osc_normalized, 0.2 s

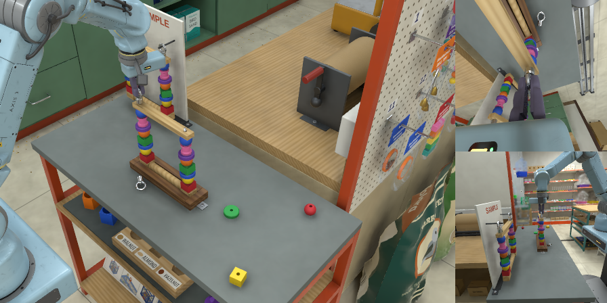R 557 108 269, 0 0 -100, -97 24 0, 5. Camera -66 -765 963, 57 51 -65, 68 -73 2

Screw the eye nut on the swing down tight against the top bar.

[0.002, 0.007, 0.000, 0.006, -0.014, -0.631, 1.00]
